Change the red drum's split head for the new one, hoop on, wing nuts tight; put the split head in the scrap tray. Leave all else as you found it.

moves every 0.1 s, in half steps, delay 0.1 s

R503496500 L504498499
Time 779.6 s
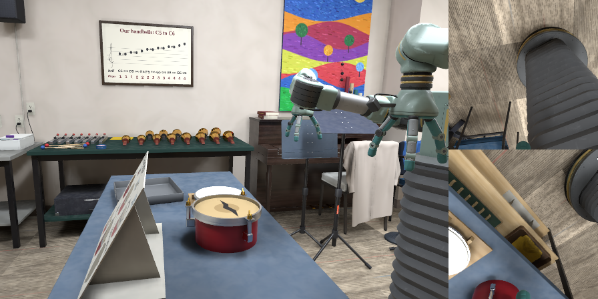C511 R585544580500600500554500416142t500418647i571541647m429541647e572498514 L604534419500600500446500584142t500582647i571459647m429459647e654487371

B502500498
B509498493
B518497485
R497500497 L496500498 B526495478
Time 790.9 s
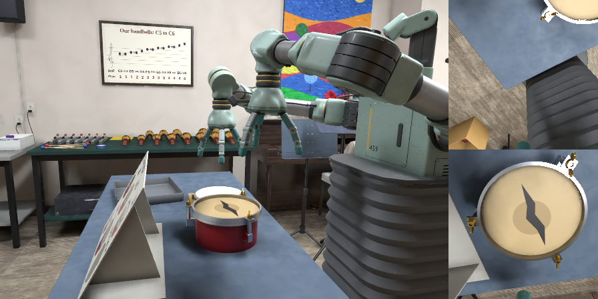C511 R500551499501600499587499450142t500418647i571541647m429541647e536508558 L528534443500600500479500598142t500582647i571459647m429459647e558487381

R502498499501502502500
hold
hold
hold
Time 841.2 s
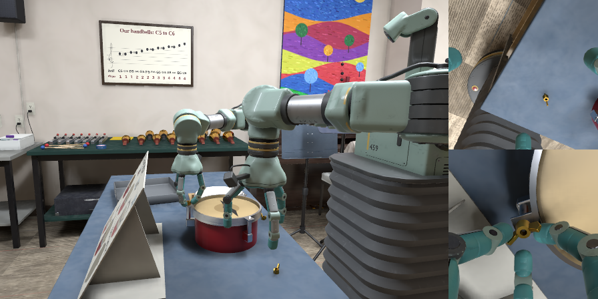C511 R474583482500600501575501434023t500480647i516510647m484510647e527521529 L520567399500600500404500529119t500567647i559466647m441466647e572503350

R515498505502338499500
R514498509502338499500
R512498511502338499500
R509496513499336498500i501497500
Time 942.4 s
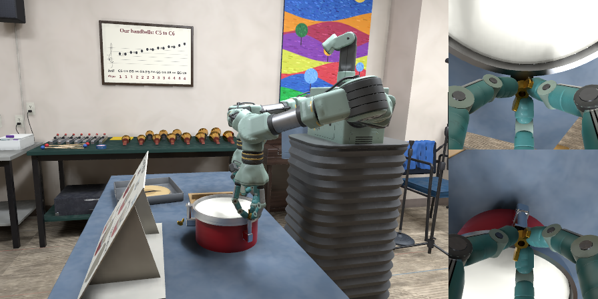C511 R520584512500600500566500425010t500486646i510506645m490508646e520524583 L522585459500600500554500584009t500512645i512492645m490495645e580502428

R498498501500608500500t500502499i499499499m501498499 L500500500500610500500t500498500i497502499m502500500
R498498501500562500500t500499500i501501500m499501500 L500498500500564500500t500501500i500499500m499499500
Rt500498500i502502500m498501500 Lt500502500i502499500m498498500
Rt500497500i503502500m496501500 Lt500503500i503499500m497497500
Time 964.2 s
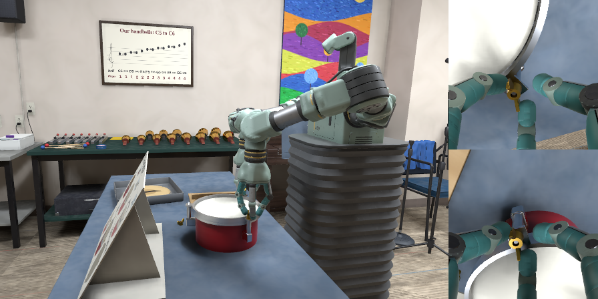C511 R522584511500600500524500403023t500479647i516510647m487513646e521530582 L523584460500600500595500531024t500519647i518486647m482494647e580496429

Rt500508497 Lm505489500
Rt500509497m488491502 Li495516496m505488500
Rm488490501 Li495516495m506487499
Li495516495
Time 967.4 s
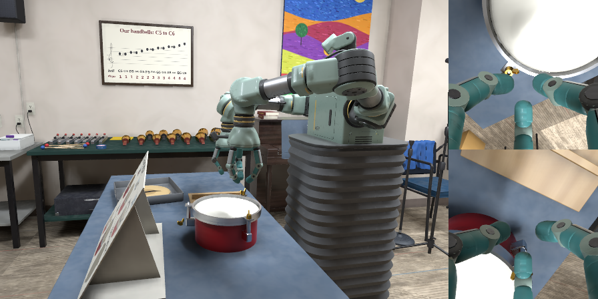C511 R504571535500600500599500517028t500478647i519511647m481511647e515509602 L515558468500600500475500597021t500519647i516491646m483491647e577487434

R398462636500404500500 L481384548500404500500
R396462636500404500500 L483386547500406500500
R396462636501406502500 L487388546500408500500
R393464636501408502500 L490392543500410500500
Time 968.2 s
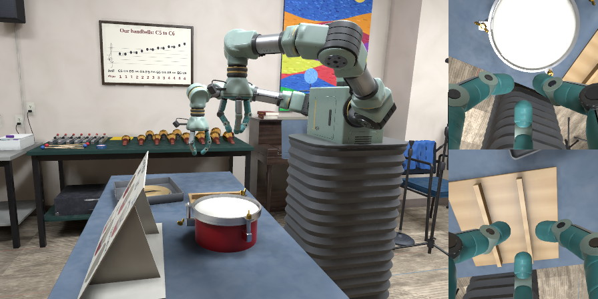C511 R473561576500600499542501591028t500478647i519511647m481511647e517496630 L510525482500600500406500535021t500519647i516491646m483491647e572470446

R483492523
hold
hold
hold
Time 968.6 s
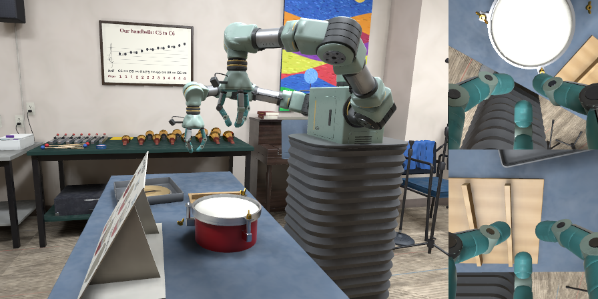C511 R469560580500600500532500595028t500478647i519511647m481511647e518495632 L510522483500600500403500526021t500519647i516491646m483491647e572468448

hold
hold
hold
R504498499
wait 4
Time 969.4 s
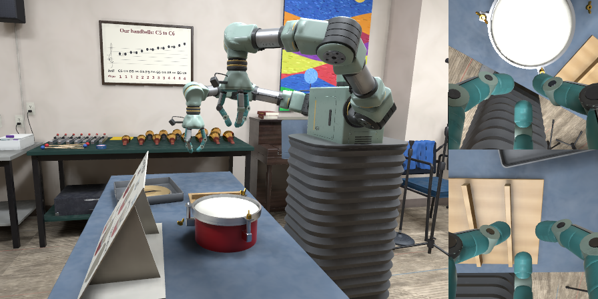C511 R469560580500600500532500595028t500478647i519511647m481511647e518495632 L510522483500600500403500526021t500519647i516491646m483491647e572468448

B501502504
B505508516
B511518533
B515527550
B518534560
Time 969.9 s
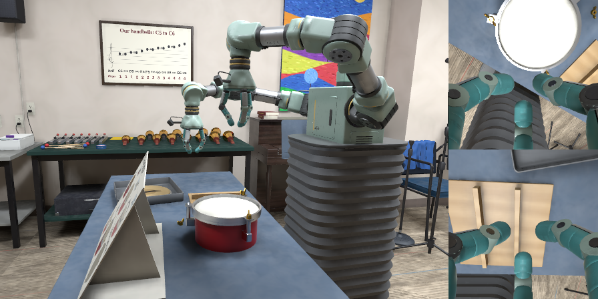C511 R468560571499600499528501596028t500478647i519511647m481511647e513495623 L513521476500600499402500521021t500519647i516491646m483491647e576468442

B519536564
R507494499500500500500 B518534560
B515527550
B510518534
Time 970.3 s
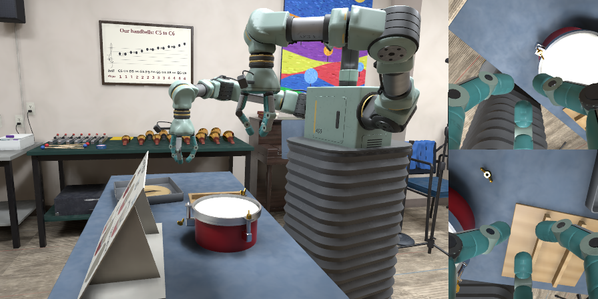C511 R464561524500600501510499599028t500478647i519511647m481511647e500495586 L525523438500600501400500504021t500519647i516491646m483491647e594468419

B504508516
hold
R499500508
hold
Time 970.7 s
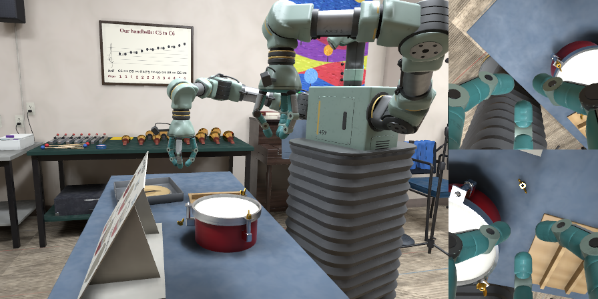C511 R466560510500600500504500600028t500478647i519511647m481511647e497495575 L532522429499600500400499498021t500519647i516491646m483491647e601467413

hold
hold
hold
hold
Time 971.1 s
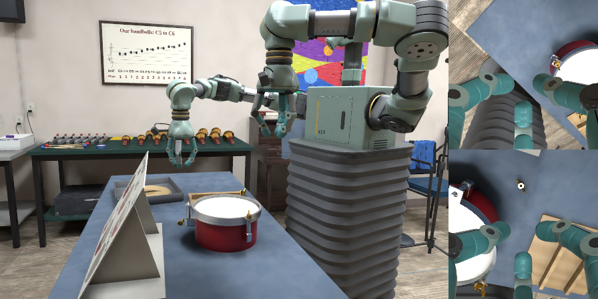C511 R465560510500600500504500600028t500478647i519511647m481511647e497495574 L531522429500600500400500498021t500519647i516491646m483491647e601468413

hold
hold
hold
hold
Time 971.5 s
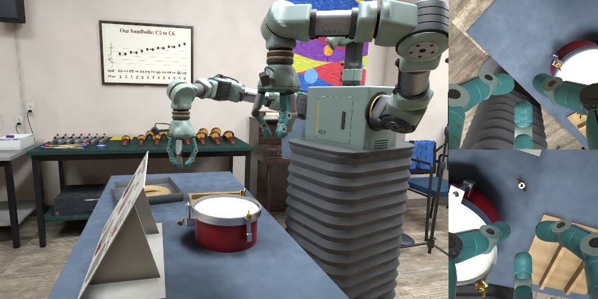C511 R465560511500600499504501600028t500478647i519511647m481511647e497495574 L532522429500600500400500498021t500519647i516491646m483491647e601468413

hold
hold
R520500477 L520500477
R533510456 L534510457
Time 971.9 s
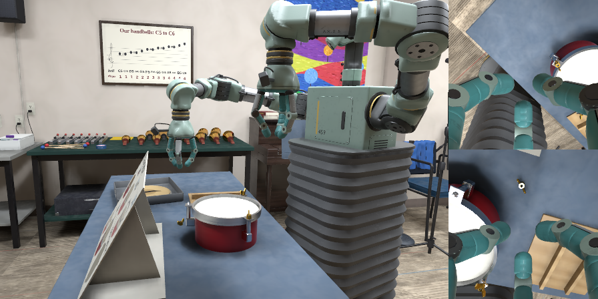C511 R465560510500600500504500600028t500478647i519511647m481511647e497495574 L531522429500600500400500498021t500519647i516491646m483491647e601468413

R536550450 L536550450
R525594462 L528596462
R505632493 L506636492
R486650520 L487650522
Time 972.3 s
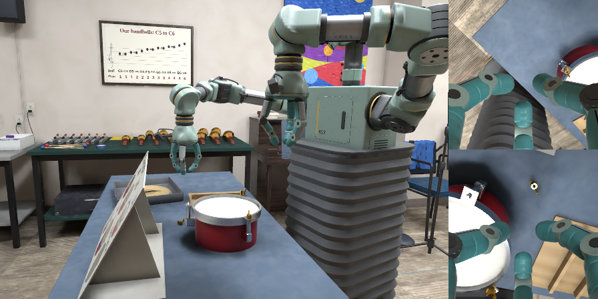C511 R469566504500600500504500600028t500478647i519511647m481511647e497499569 L536528422500600500400500498021t500519647i516491646m483491647e605472408

R475656538 L476654539
R474654541 L476652542
R484634530 L485632532
R493608519500498503500 L493606519
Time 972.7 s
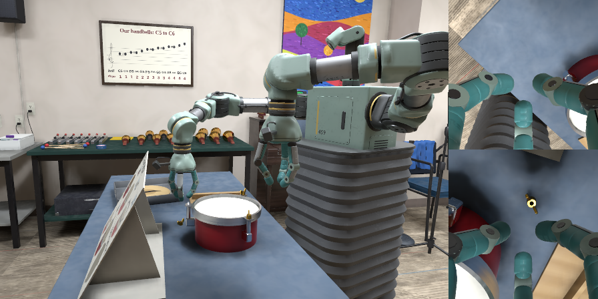C511 R466591507500600500504500600028t500478647i519511647m481511647e496514570 L533552426500600500400500498021t500519647i516491646m483491647e600485405

R499566508 L499566508
L503534503
hold
R503502503
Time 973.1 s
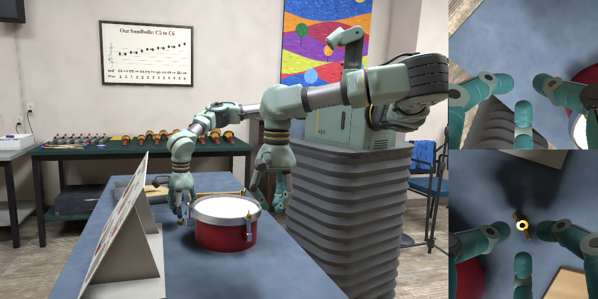C511 R465605509500600500504500600028t500478647i519511647m481511647e497523569 L532566428500600500400500498021t500519647i516491646m483491647e597493404

hold
hold
R502508499500502500500 L501498502
R503518497
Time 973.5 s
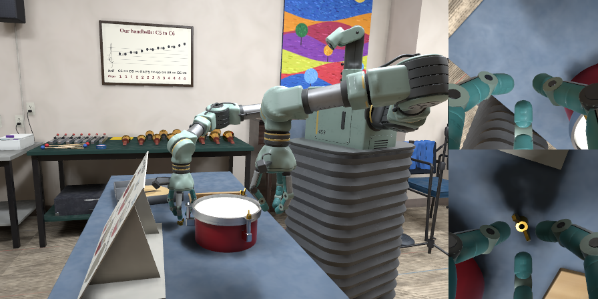C511 R465605510499600500504500600028t500478647i519511647m481511647e497523569 L532567428500600500400500498021t500519647i516491646m483491647e597493404

R503530497500502497500
R502532499t500501500i498499500m501500500
R501530502t500504499i494497498m505497498
R503522503t500503500i498499500m502499500
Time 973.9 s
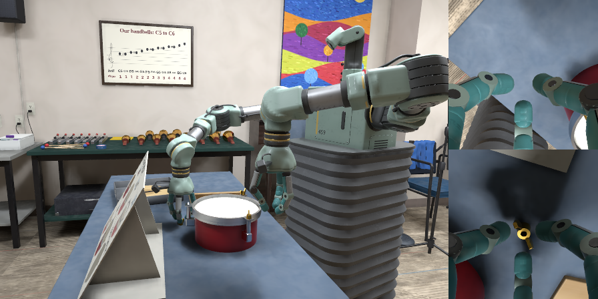C511 R465609509500600500505500600027t500478647i519511647m481511647e497526567 L532567428500600500400500498021t500519647i516491646m483491647e597493404

Rt500504499i495497498m505497498
Rt500500501i501501501m499500501
Rt500499500i501501500
Rt500503501i498499501m502499501
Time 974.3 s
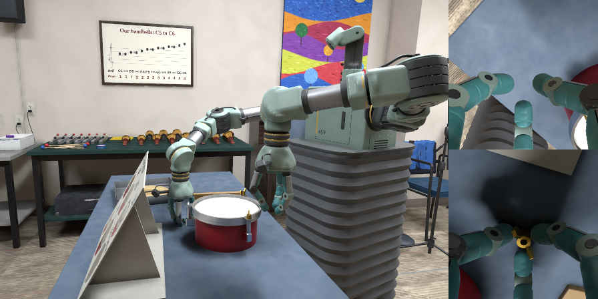C511 R465612509501600500505500600019t500482646i515508646m485509646e498528567 L532567428500600500400500498021t500519647i516491646m483491647e597493404

R501498502t500503499i497498499m503498499
Rt500507497i491495496m509495496
Rt500511494i486492492m514492492
Rt500510496
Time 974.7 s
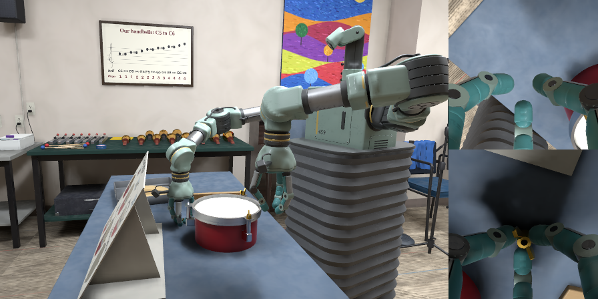C511 R465613509501600500505500600012t500486645i512507646m488506645e498528567 L532567428500600500400500498021t500519647i516491646m483491647e597493404

Ri487492493m509497496
Rt500507497
hold
Rm509498496
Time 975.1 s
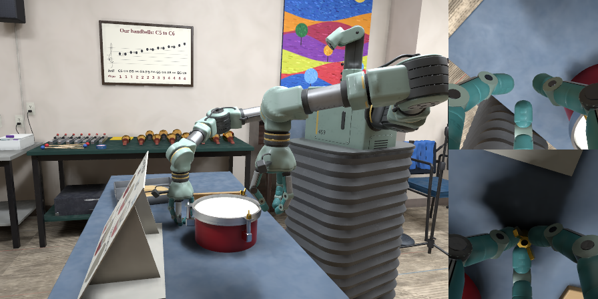C511 R465613509501600500505500600009t500488645i512507645m490504644e498528567 L532567428500600500400500498021t500519647i516491646m483491647e597493404

hold
hold
R503468503
R503436500
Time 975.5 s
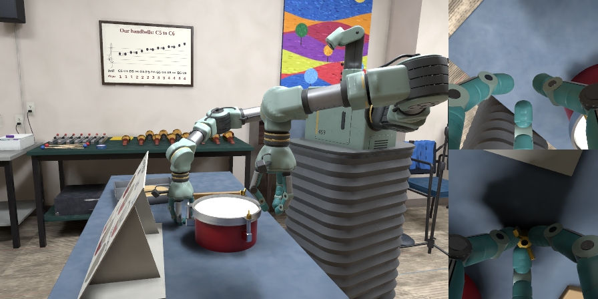C511 R465612509501600500505500600009t500488645i512507646m490505644e498528567 L532567428500600500400500498021t500519647i516491646m483491647e597493404

R505396496498490501500
R508370488500478500500i487491492m509499496
R515358474500452500500
R521360458500426500500
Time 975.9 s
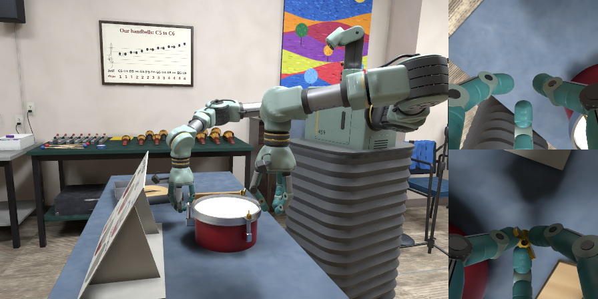C511 R465597508500600500498500600009t500488645i512507646m490505644e496520569 L532567428500600500400500498021t500519647i516491646m483491647e597493404

R530380443500402500500
R532402433500386500500
R535428427500376500500
R534452426500374500500
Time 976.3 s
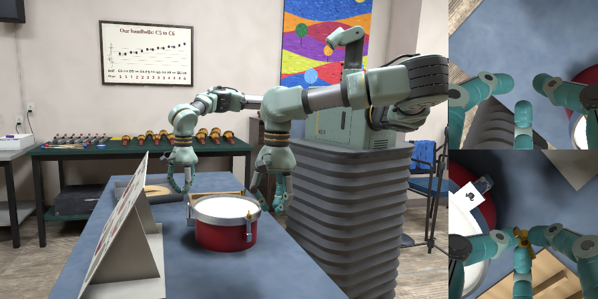C511 R469579499500600500449500586009t500488645i512507646m490505644e497507564 L532567428500600500400500498021t500519647i516491646m483491647e597493404

R533478431500380500500
R530498440500394500500
R520506459500426500500i487490492m509500496
hold
